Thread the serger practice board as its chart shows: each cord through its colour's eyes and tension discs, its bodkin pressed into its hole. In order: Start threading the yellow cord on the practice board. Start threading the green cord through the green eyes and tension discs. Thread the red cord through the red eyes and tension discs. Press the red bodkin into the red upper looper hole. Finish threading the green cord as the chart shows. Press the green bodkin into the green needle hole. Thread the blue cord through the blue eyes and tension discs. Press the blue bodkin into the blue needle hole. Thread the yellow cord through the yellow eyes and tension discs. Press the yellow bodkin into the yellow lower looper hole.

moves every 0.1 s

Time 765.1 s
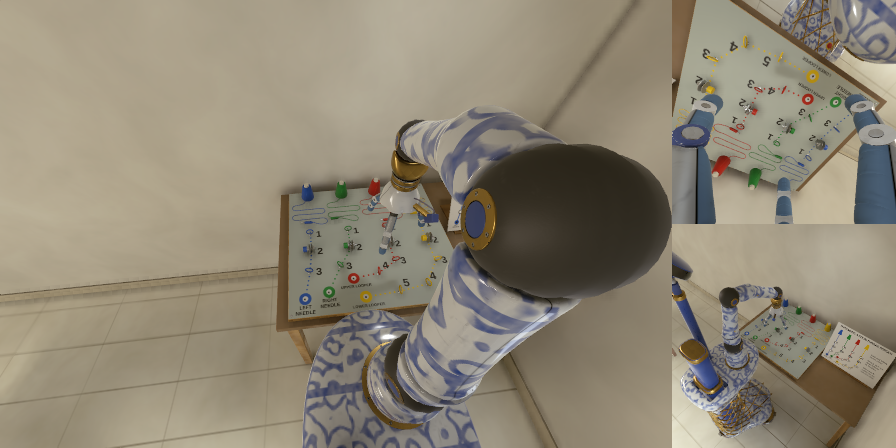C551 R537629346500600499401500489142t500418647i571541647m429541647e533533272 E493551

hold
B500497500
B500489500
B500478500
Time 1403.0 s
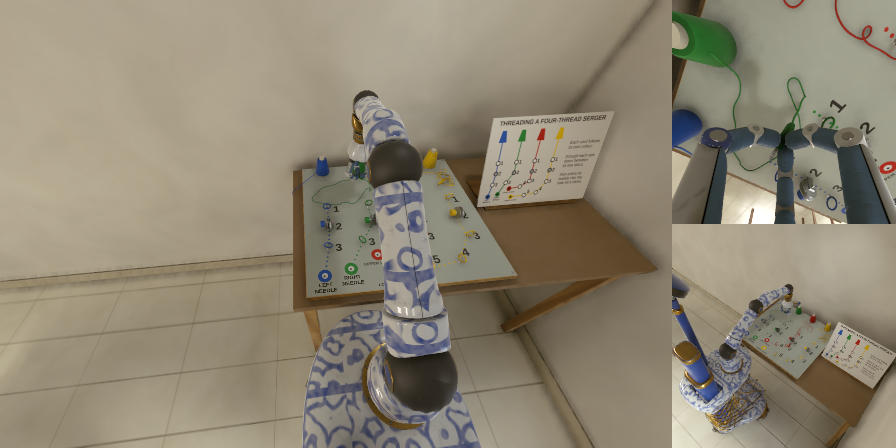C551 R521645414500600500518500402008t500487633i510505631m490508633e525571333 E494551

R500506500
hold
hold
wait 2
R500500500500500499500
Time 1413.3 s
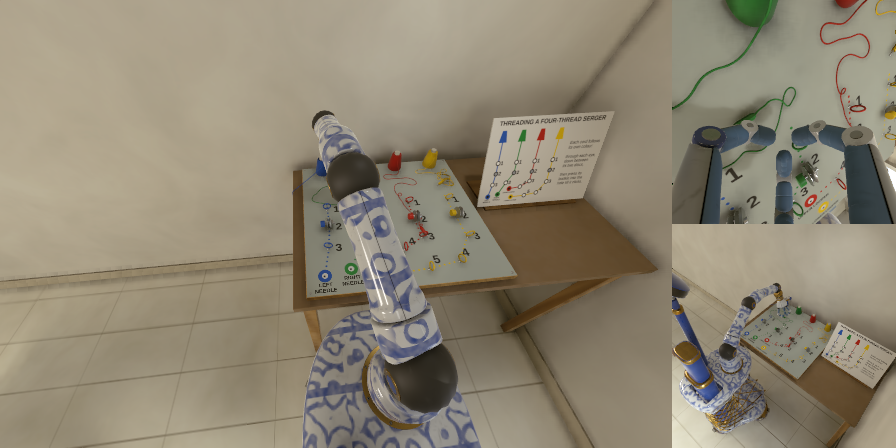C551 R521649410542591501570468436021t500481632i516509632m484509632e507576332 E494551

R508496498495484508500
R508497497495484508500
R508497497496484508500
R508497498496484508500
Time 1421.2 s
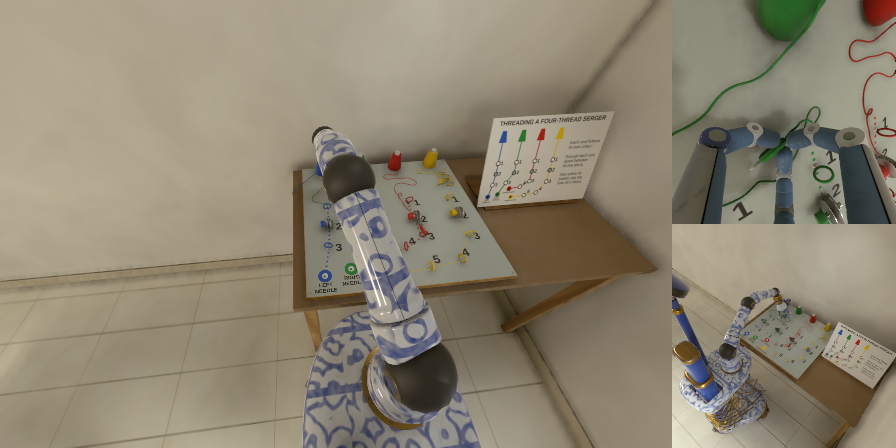C551 R518659416540591514576475439010t500487632i510506631m489507632e506576331 E494551

R506497499495483504500
R506498499496483503500
R506498500497484503500
R505498500497484504500
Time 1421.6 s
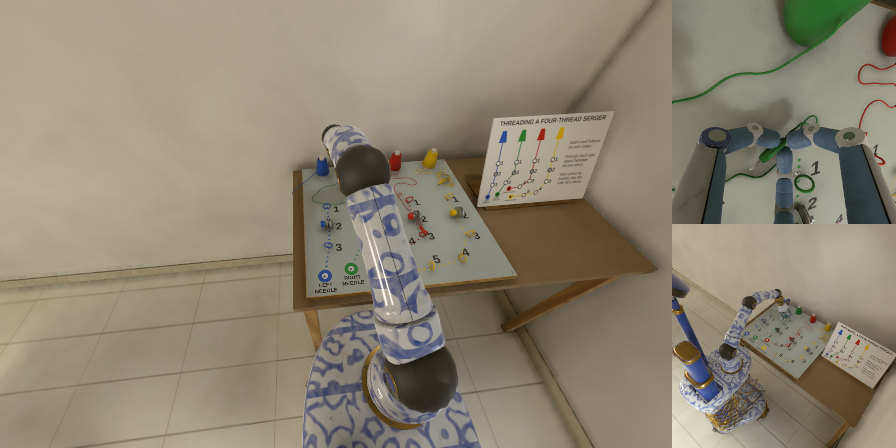C551 R520659416532593517590476462010t500487632i510506631m489507632e512570330 E494551

R506499499497483504500
R506499499497483503500
R505499499497483503500
R505499499498483503500
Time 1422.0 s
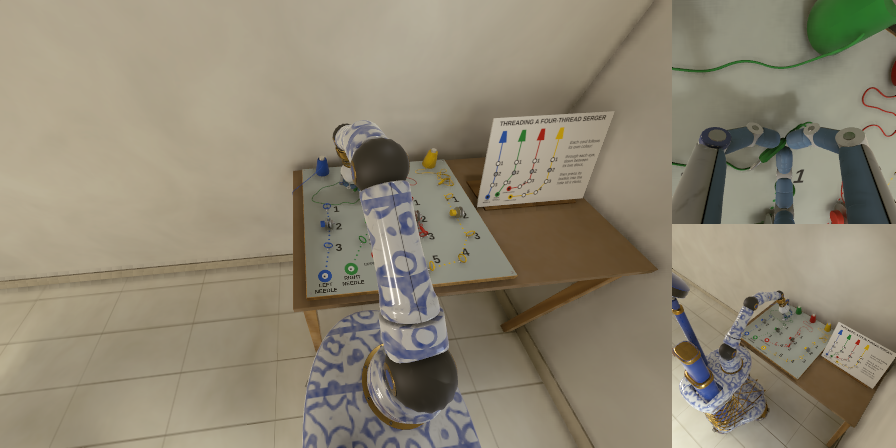C551 R522659415522596519597480488010t500487632i510506631m489507632e519567329 E494551

R506499499499483503500
R506499500499483503500
R506500499499483502500
R506500498500483502500
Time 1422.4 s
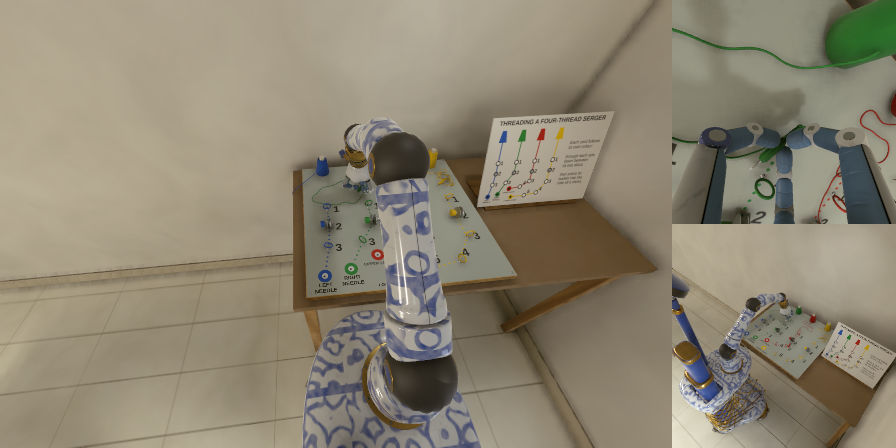C551 R524659415513597522598483514010t500487632i510506631m489507632e525564328 E494551

R506500498500483502500
R506500498500483502500
R506500498501483503500
R507501497501483502500
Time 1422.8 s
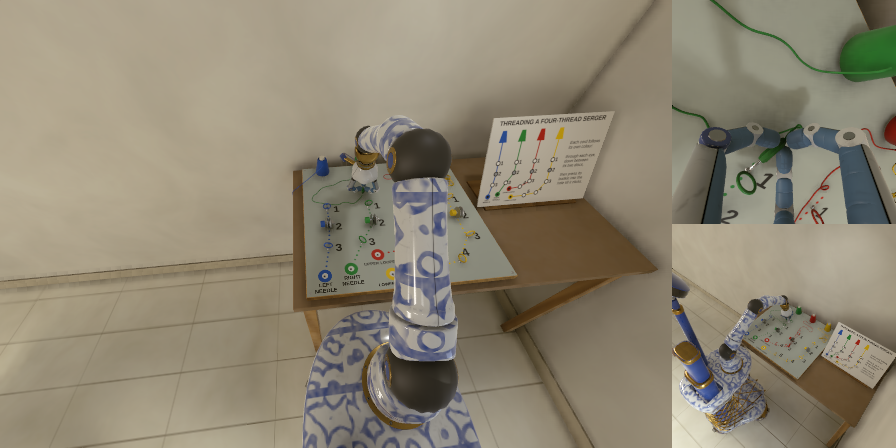C551 R527659414504597525591486539010t500487632i510506631m489507632e533561327 E494551

R507502495501485502500e522496496
R505503492501491501500
R503502491500496501500
R500501494
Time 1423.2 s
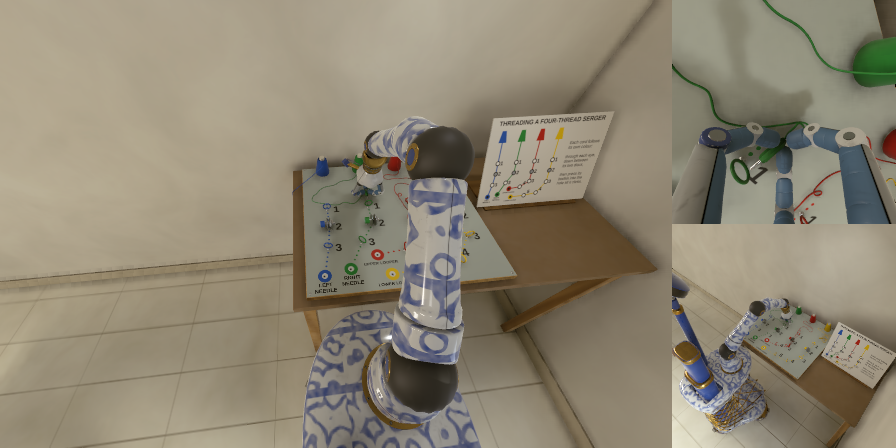C551 R528660411499596526584487552010t500487632i510506631m489507632e539559325 E494551

hold
R500500500
hold
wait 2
R500502497
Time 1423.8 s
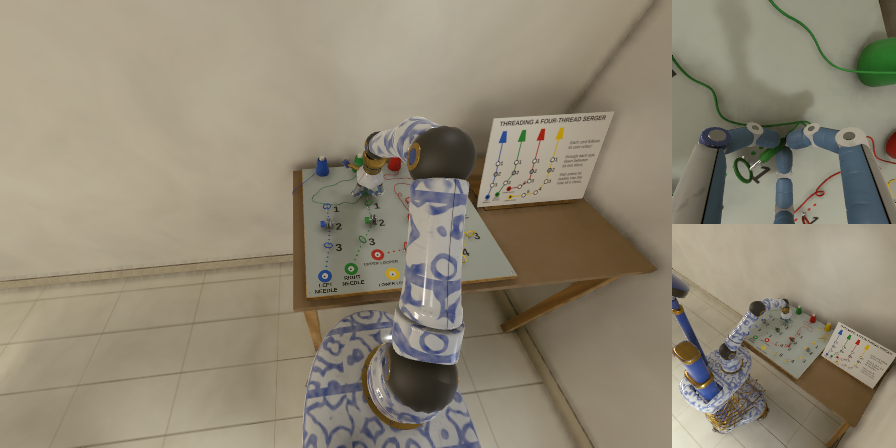C551 R528660411498597526584487553010t500487632i510506631m489507632e539559325 E494551

R500505493
R500505491499500500500
R501503490
R501502490498500500500
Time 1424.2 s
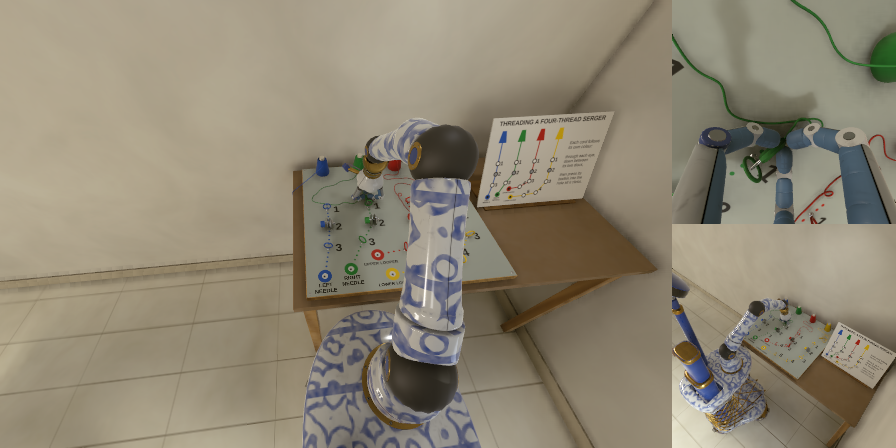C551 R528662407498597525584488553010t500487632i510506631m489507632e539558323 E494551

R501501490498500499500
R501500490498500499500
R501499491498500500500
hold
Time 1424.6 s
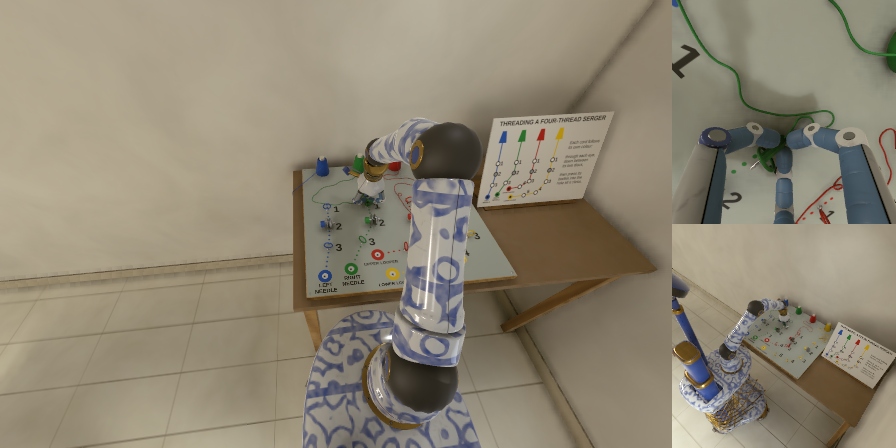C551 R529662403499597523584489553010t500487632i510506631m489507632e539556322 E494551

hold
R499499502
R499500503
R500501502
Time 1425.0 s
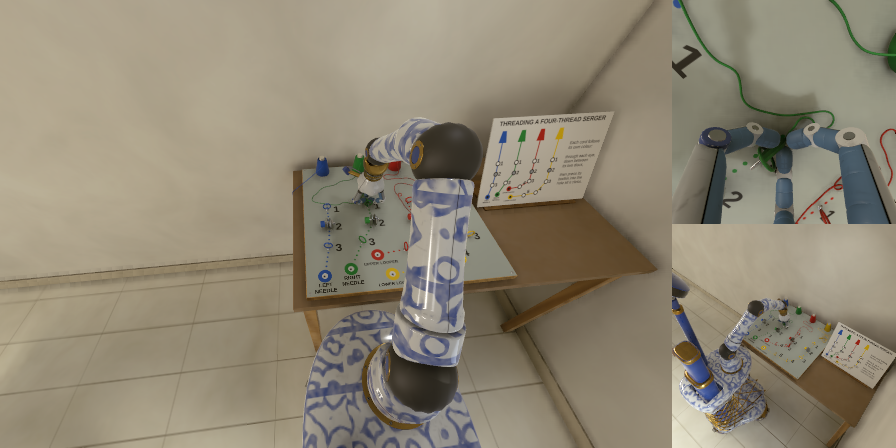C551 R529662403499598522584489553010t500487632i510506631m489507632e539557322 E494551

R500502501
R500502500
R500502500
R500502500
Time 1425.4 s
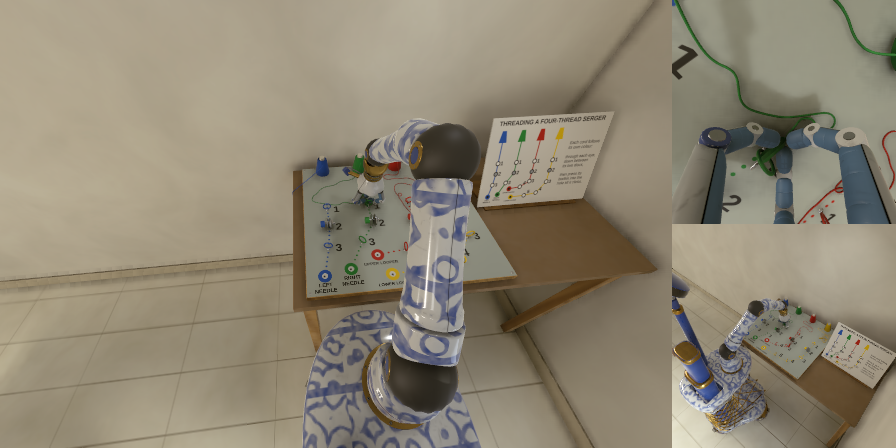C551 R529663403499598522584489553010t500487632i510506631m489507632e539557323 E494551

R500502500
hold
hold
hold
R500500500
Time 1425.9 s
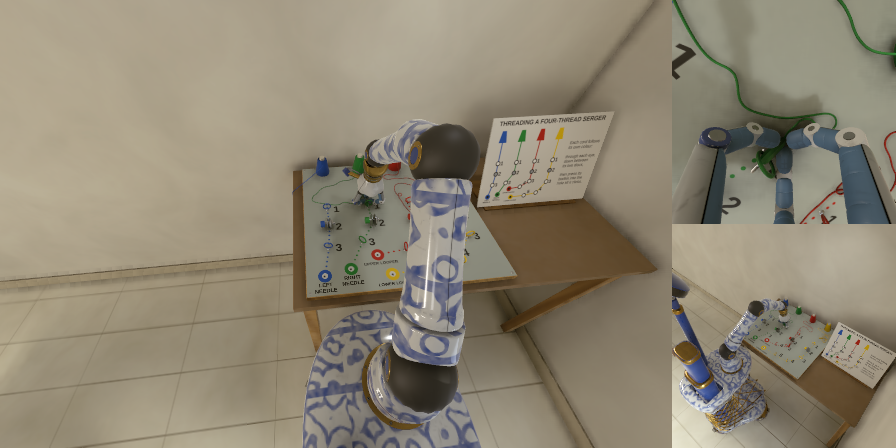C551 R529664403499598522584489553010t500487632i510506631m489507632e539558323 E494551

hold
R500501500t500502499m500498500
hold
hold
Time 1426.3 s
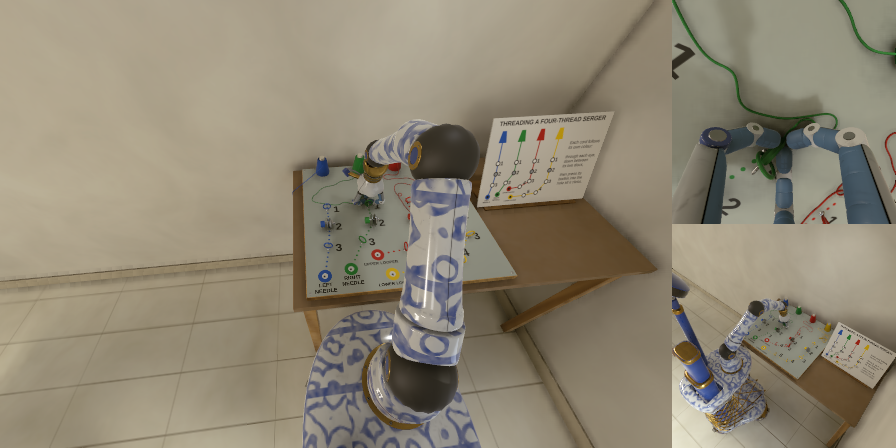C551 R529664403499598522584489553010t500487632i510506631m489507632e539558323 E494551

hold
hold
R500499500
R500498501
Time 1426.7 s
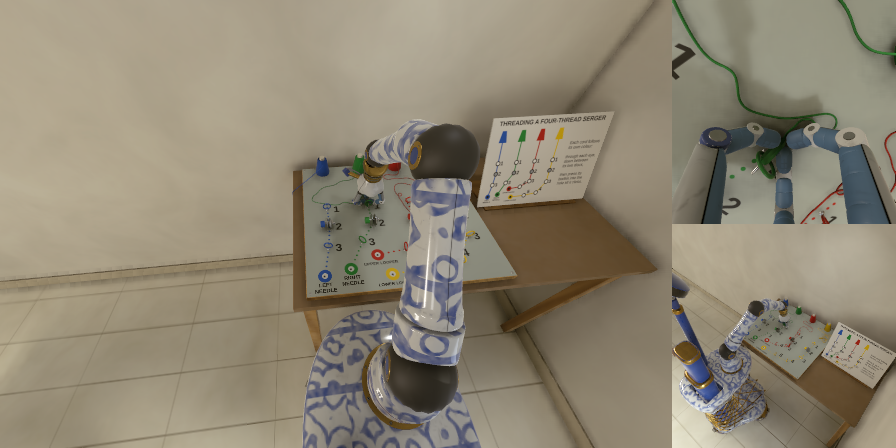C551 R529664403499598522584489553010t500487632i510506631m488507633e539558323 E494551

R500498501
R500499501
R500500501
Rm502498499
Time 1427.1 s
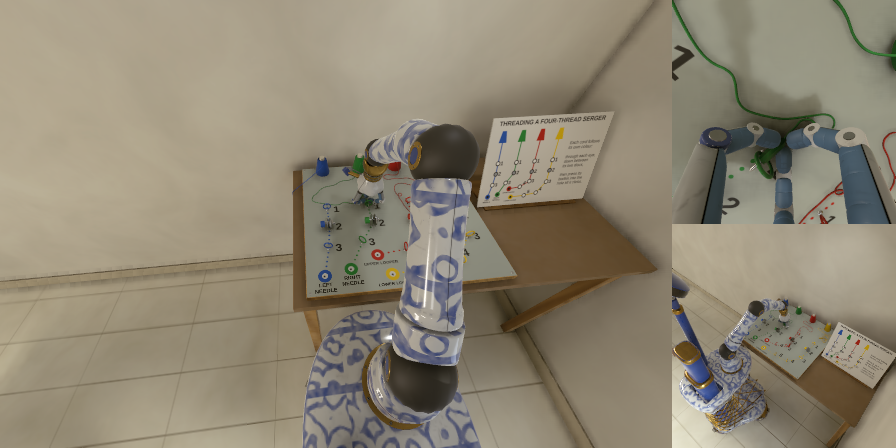C551 R529664404499598522584489553010t500487632i510506631m488507633e539558323 E494551

R500501500
hold
hold
hold
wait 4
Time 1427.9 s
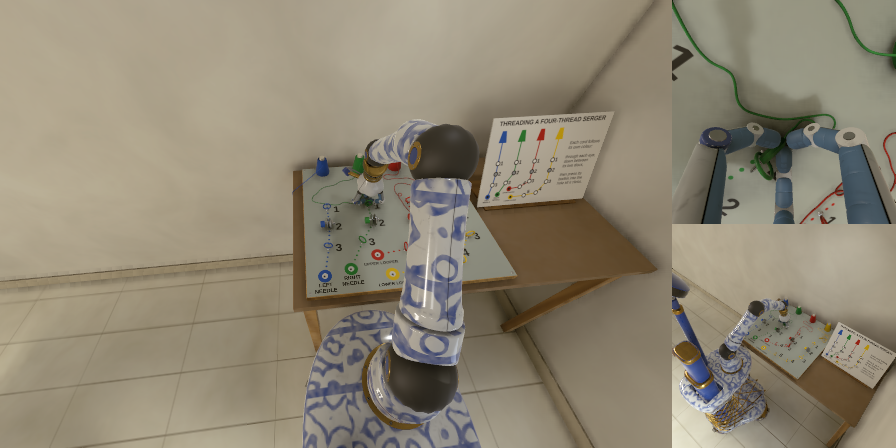C551 R529664404499598522584489553010t500487632i510506631m489507633e539558323 E494551

R500501500
hold
hold
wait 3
Rt500501500m501499499
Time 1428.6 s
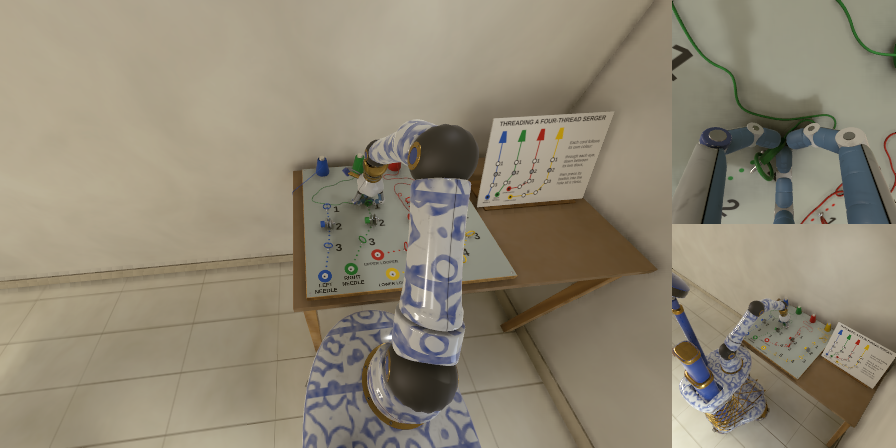C551 R529664404499598522584489553010t500487632i510506631m489507633e539558323 E494551

Rt500499500m501500500
Ri501501500m499500500
Rm499500500
hold
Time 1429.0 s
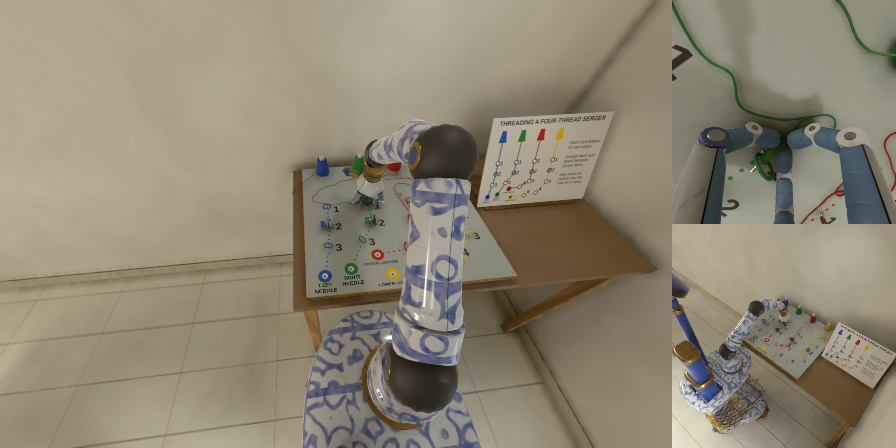C551 R529664404499598522584489553011t500486632i511507631m488507633e539558323 E494551

Rm499500500
hold
Rt500499500
hold
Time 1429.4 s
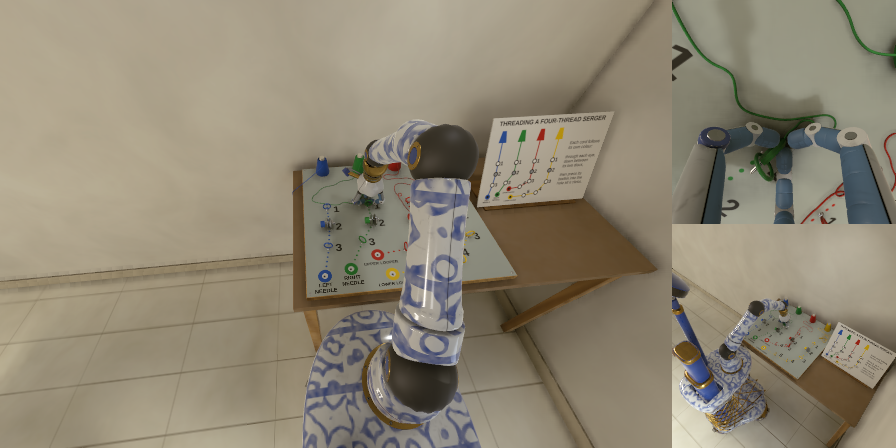C551 R529664404499598522584489553012t500486632i511507631m488508633e539558323 E494551

hold
hold
hold
Rt500499500i501501500m499501500
hold
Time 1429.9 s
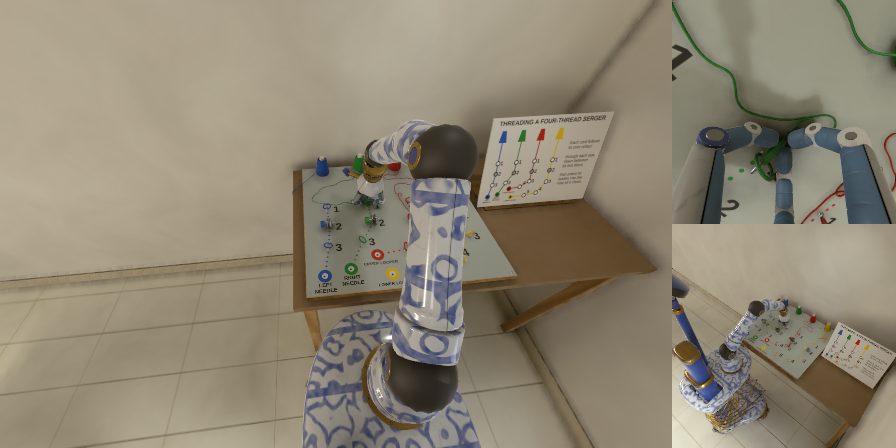C551 R529664404499598522584489553014t500485632i512507631m487508633e539558323 E494551

hold
Ri501500500m499500500
Ri502500501
hold
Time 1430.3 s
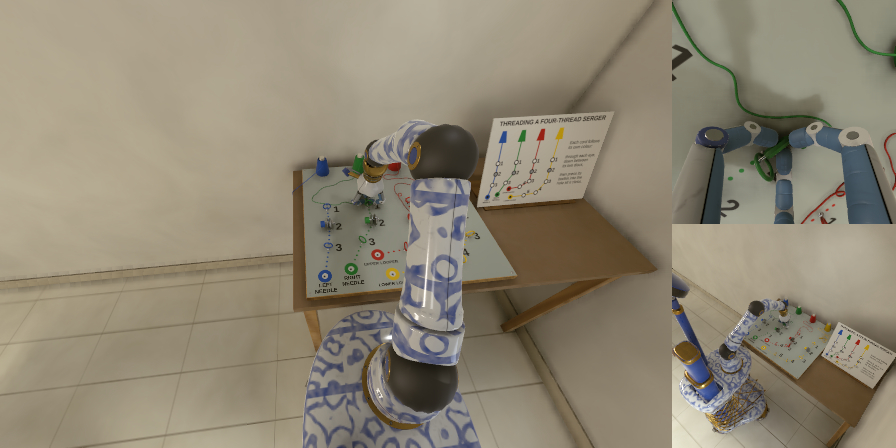C551 R529664404499598522584489553015t500484632i513507632m486508633e539558323 E494551

hold
hold
hold
Ri500501500
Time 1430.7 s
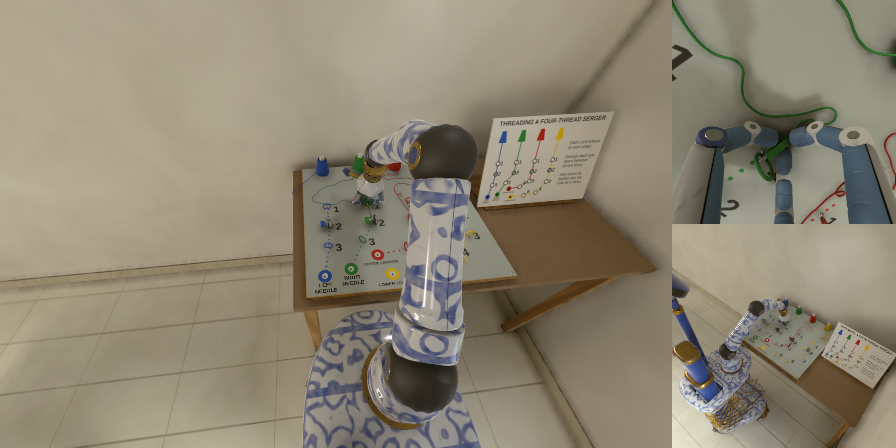C551 R529664404499598522584489553016t500484632i514508632m486508633e539558323 E494551

hold
hold
hold
Rt500504500i497498500m503498500
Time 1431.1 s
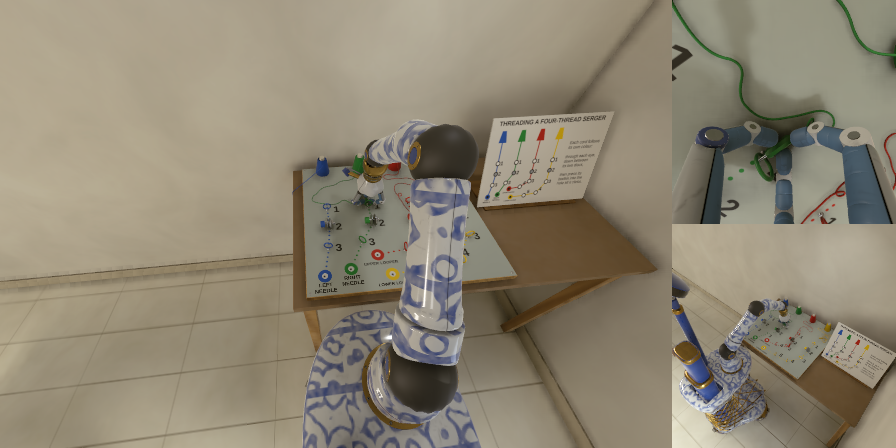C551 R529664404499598522584489553016t500484632i514508632m486508633e539558323 E494551

Rt500501500i498499499m502499499
Rt500501500i498499499m503498499
Rt500501499i498499499
hold
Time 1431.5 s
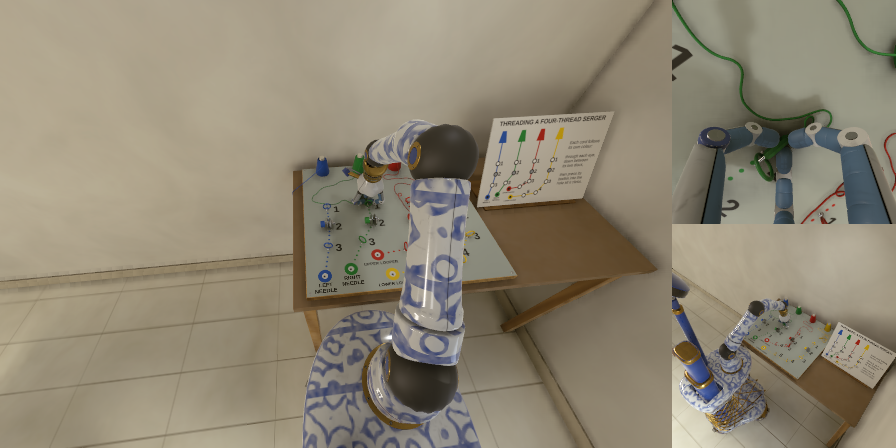C551 R529664404499598522584489553012t500486632i512507632m488507632e539558323 E494551

hold
Rm502499499
Rt500501500i499499499
hold
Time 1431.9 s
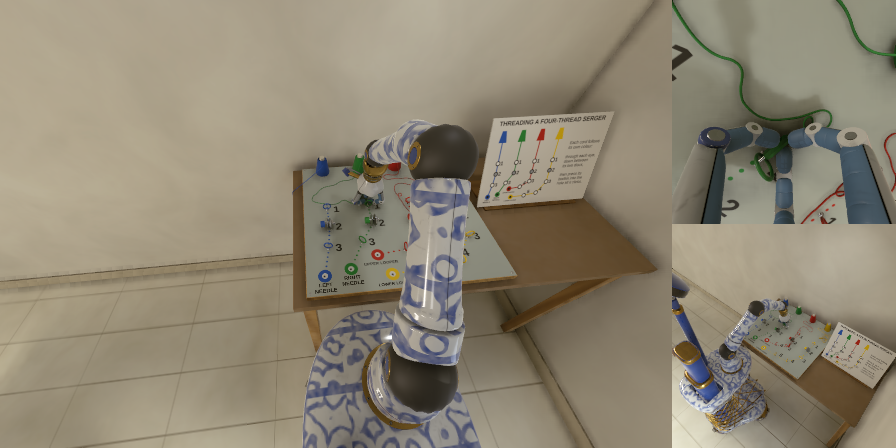C551 R529664404499598522584489553011t500486632i512507632m489507632e539558323 E494551

hold
R500497503m501499499
R500495506
R499495510
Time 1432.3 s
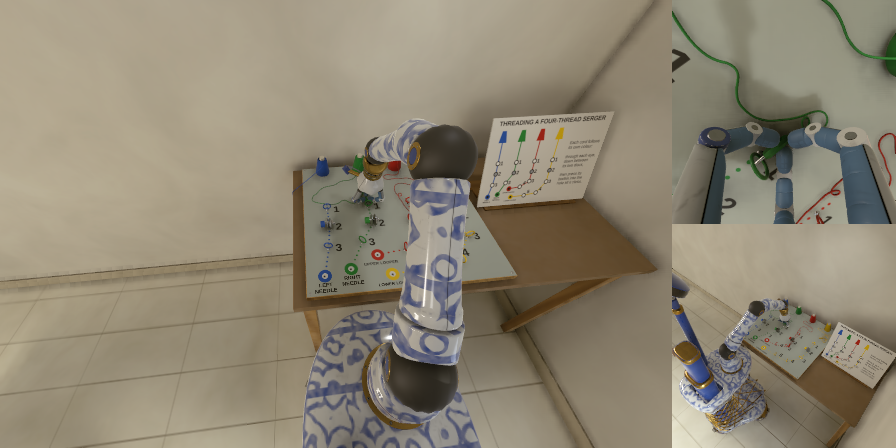C551 R529663406499598522584489553011t500486632i511507632m489507632e539558324 E494551

R498494514
R498490513
R498485511
R498482508
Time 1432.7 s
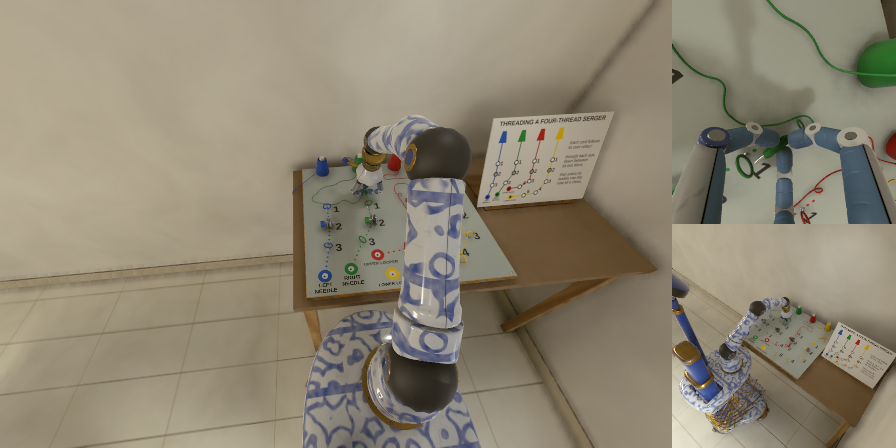C551 R528658411499598522584489553011t500486632i511507632m489507632e538560326 E494551

R498482506t500502499
R499481504
R498480503
R498480502
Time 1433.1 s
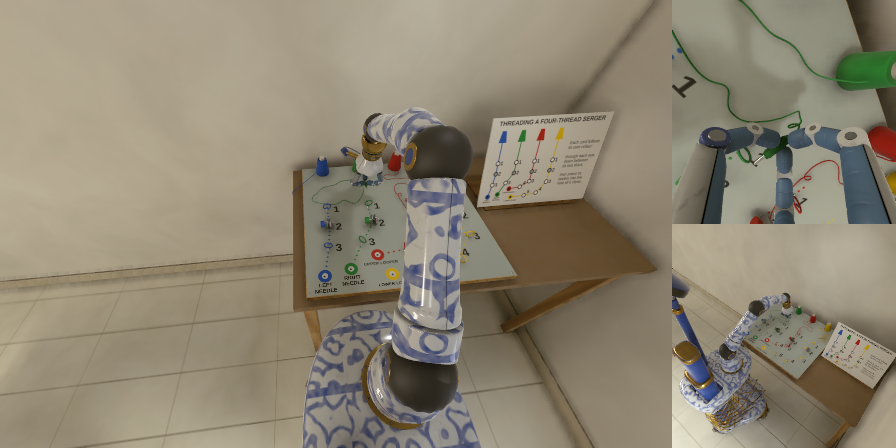C551 R527649413499598522584489553011t500487632i511507632m489507632e538559324 E494551

R498481501
R498484500
R498487500
R499492500
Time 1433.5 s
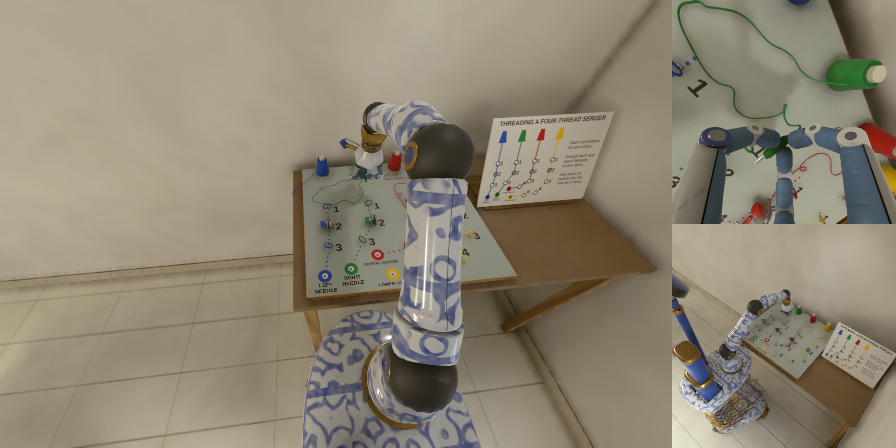C551 R526643413499598522584489553011t500487632i511507632m489507632e537557323 E494551

hold
hold
hold
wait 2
R500490500
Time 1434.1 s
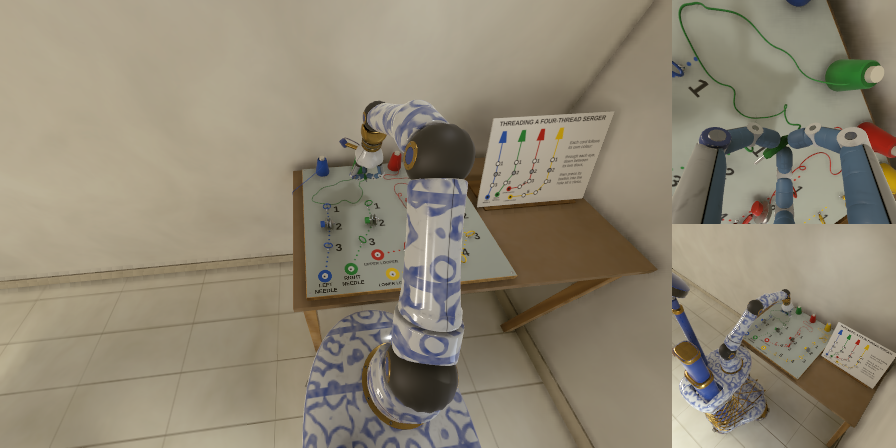C551 R526642413499598522584489553011t500487632i511507632m489507632e537557323 E494551

R501478499501499500500
R502469499502499500500
R503463499503500501500
R504460498505500501500e505487484
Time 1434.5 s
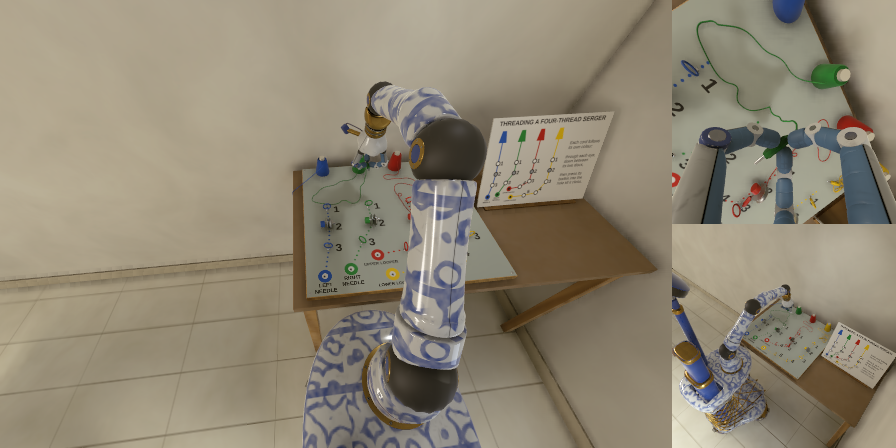C551 R527628413498597526584488553011t500487632i511507632m489507632e537553318 E494551

R505458498506500500500e505486482
R507458498507499500500
R508458498509499501500
R510459497510500501500
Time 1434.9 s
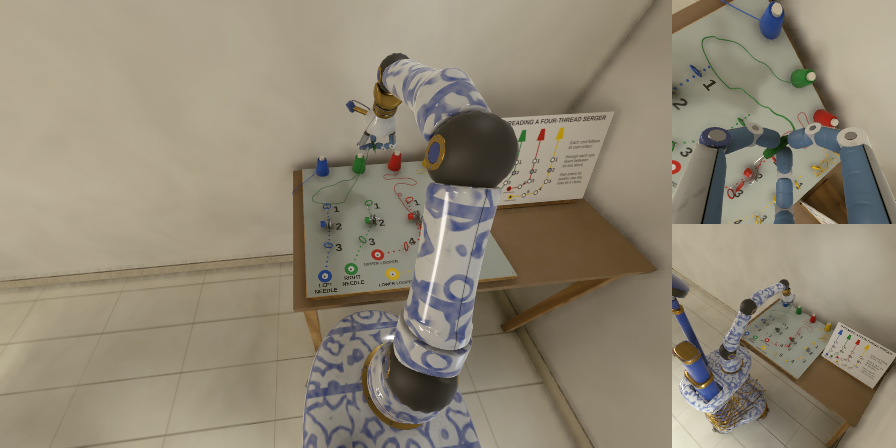C551 R530610412497593538584482552011t500487632i511507632m489507632e539546309 E494551

R509459496511499501500
R510459497511499501500i498500499
R511459496512499501500
R511460496513499501500
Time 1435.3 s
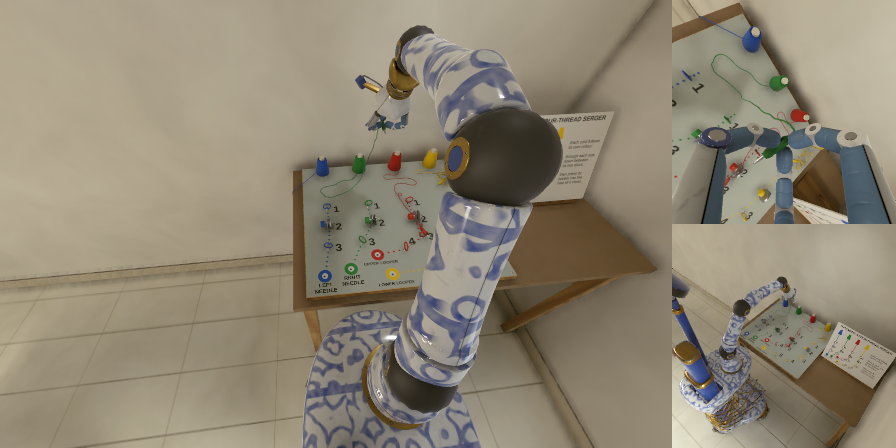C551 R535592411495584554583474549011t500487632i511507632m489507632e540540298 E494551

R512460496513499501500
R512460497513499501500
R511460497513500501500
R510459496512500501500
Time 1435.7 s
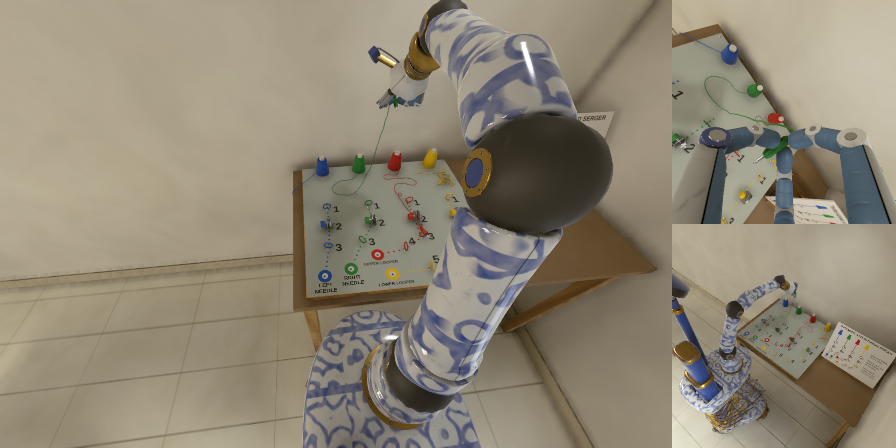C551 R539574410493572569583466544011t500487632i511507632m489507632e539536287 E494551

R510459497511499501500
R509460498509499501500
R507461498507500501500
R504465498505500500500
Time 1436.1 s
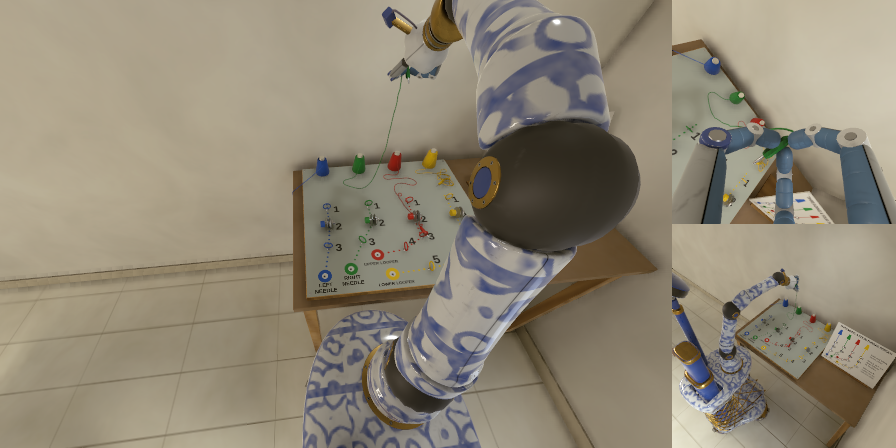C551 R543556409492563577583462540011t500487632i511507632m489507632e539535282 E494551

R502472499503500500500
R501484500
hold
hold
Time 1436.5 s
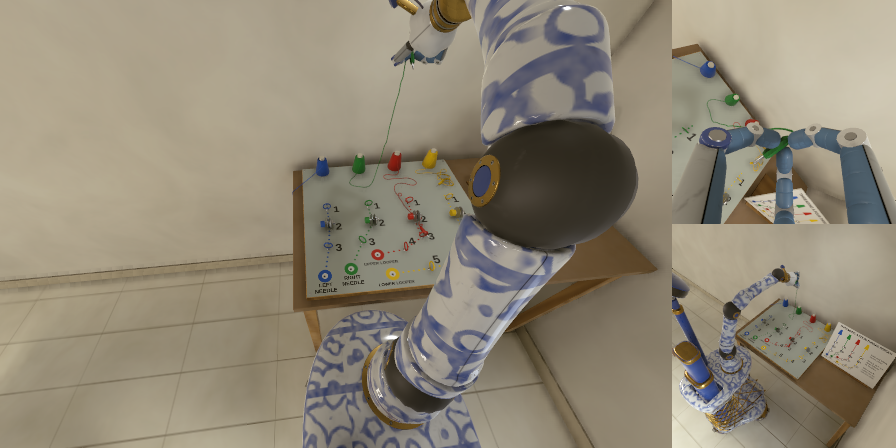C551 R543550409492562578583461539011t500487632i511507632m489507632e539535283 E494551

hold
hold
hold
hold
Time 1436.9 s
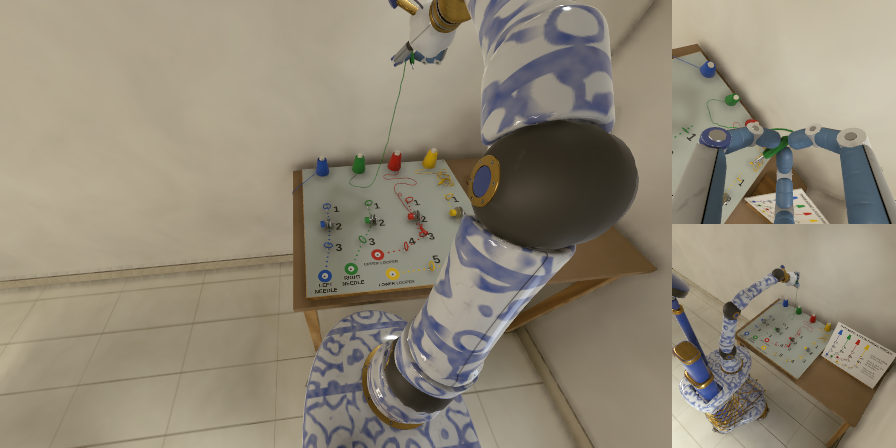C551 R543550409492562578583461539011t500487632i511507632m489507632e539535283 E494551

hold
hold
hold
hold
